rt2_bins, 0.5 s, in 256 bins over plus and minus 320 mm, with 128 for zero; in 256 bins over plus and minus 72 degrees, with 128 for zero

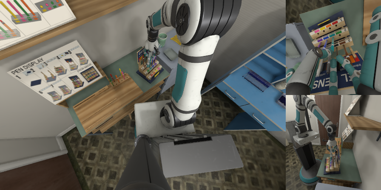R 571 54 1098, 2 -1 -100, 59 81 1, 15, tips 0 -15 147, 112 -36 130, 9 13 147, -9 13 147, -112 -37 130. Base. Camera -2 181 1706, 36 -4 -93, -11 -99 0

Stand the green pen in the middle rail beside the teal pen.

0 108 172 144 129 128 172 230 128 128 128 128 128 128 128 128 128 128 128 128 128 128 128 128 128 128
